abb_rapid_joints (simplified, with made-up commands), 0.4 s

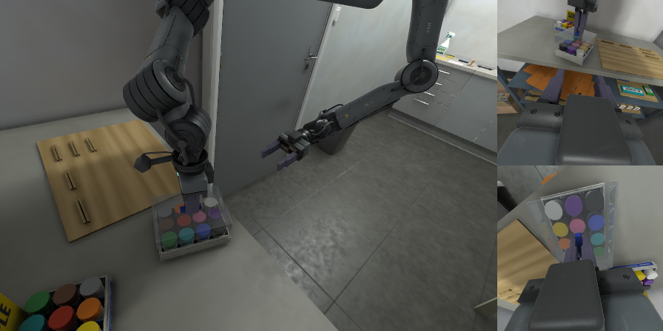R joints 38 35 -36 53 -74 -41 -25, 517 -386 95, 0 0 -100, 96 29 0, 11. L joints 29 10 -116 71 48 -6 46, 332 -160 103, 57 -79 -21, -81 -59 0, 60. Torso joints 653. Base. Camera 876 -345 527, -76 16 -63, 9 99 14
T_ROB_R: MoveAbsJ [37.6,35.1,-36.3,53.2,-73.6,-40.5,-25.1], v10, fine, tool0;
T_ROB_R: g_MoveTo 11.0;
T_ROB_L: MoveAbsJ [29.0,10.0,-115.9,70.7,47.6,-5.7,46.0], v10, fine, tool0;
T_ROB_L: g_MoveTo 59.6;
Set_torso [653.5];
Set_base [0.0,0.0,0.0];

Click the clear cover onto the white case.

T_ROB_R: MoveAbsJ [37.4,34.7,-37.1,51.7,-71.6,-40.0,-27.2], v20, fine, tool0;
T_ROB_R: g_MoveTo 0.0;
Set_base [0.0,-0.1,0.0];
